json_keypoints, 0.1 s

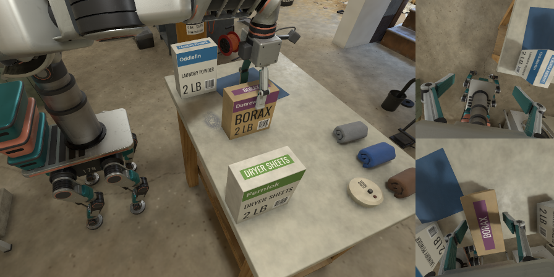R 636 -466 961, -1 0 -100, -1 -100 0, 95. L 493 45 1122, 0 0 -100, 0 -100 0, 144. Camera 313 -942 1380, 24 63 -74, 93 -36 -1
{"right": {"points": [636.9, -465.8, 1081.0, 636.8, -408.6, 961.0, 635.7, -523.4, 961.1]}, "left": {"points": [492.5, 45.4, 1242.1, 492.6, -36.7, 1122.1, 492.4, 127.3, 1122.0]}}

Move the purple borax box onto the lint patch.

{"right": {"points": [636.3, -465.7, 1068.9, 636.6, -411.2, 948.8, 636.0, -520.9, 949.1]}, "left": {"points": [492.2, 45.4, 1242.2, 492.3, -36.7, 1122.3, 492.1, 127.3, 1122.2]}}
